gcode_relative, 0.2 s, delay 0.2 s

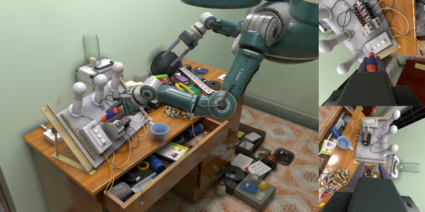R 439 96 431, 43 57 -69, 75 19 63, 42. L 407 464 333, 73 17 -66, -67 34 -66, 25. Camera -317 1025 909, 56 -65 -51, -75 -66 0

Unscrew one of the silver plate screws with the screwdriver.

T2 G91 G1 X0.3 Y0.8 Z0.6 A-19.3 B-0.7 C17.1 S0.0
